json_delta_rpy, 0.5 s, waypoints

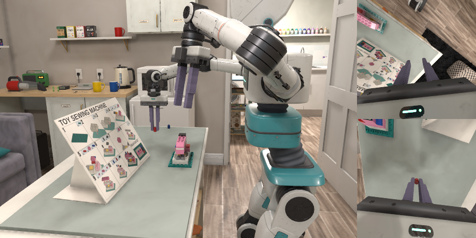R 563 -202 913, 1 0 -100, 100 3 1, 15. L 354 313 1141, 15 13 -98, -68 73 0, 41. Base. Camera 242 1166 1303, 14 -96 -24, -99 -14 -2

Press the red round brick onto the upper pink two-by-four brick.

{"right": {"position": {"x": -116.4, "y": 151.8, "z": 59.3}, "rotation": {"roll": 0.3, "pitch": 0.5, "yaw": 0.1}, "grip": 0.00}, "left": {"position": {"x": 0.1, "y": 0.0, "z": 0.2}}}
